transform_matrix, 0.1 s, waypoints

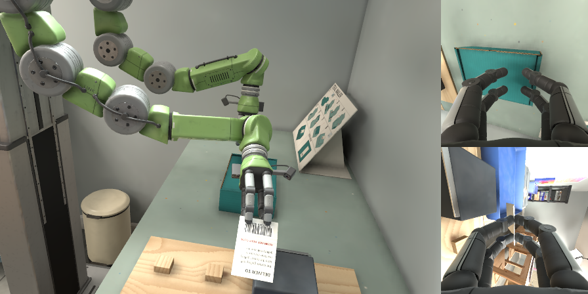R 596 -283 996, 12 -92 -38, 6 -38 92, 0, tips 18 -6 146, 18 5 147, -18 5 146, -18 -6 146. L 537 177 967, -1 -24 -97, 0 97 -24, 23, tips 19 20 147, 18 -19 147, -18 -20 147, -18 20 147. Base. Camera 572 -814 1381, -10 91 -41, 99 14 7
right matrix: 0.991 0.059 0.119 0.596 0.133 -0.380 -0.915 -0.283 -0.009 0.923 -0.385 0.996; gripper: 0.000; thumb: 0.018 -0.006 0.146; index: 0.018 0.005 0.147; middle: -0.018 0.005 0.146; ring: -0.018 -0.006 0.146
left matrix: -1.000 0.004 -0.010 0.537 0.007 0.970 -0.244 0.177 0.009 -0.244 -0.970 0.967; gripper: 0.023; thumb: 0.019 0.020 0.147; index: 0.018 -0.019 0.147; middle: -0.018 -0.020 0.147; ring: -0.018 0.020 0.147
base: 0.000 0.000 0.000

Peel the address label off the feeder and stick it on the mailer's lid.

right matrix: 0.992 0.056 0.115 0.591 0.128 -0.382 -0.915 -0.289 -0.008 0.923 -0.386 0.997; thumb: 0.018 0.005 0.141; index: 0.018 -0.012 0.138; middle: -0.018 -0.011 0.138; ring: -0.018 0.008 0.139
left matrix: -1.000 0.002 -0.009 0.532 0.004 0.970 -0.241 0.172 0.008 -0.241 -0.970 0.971; gripper: 0.024; index: 0.018 -0.020 0.147
base: -0.001 -0.001 0.000
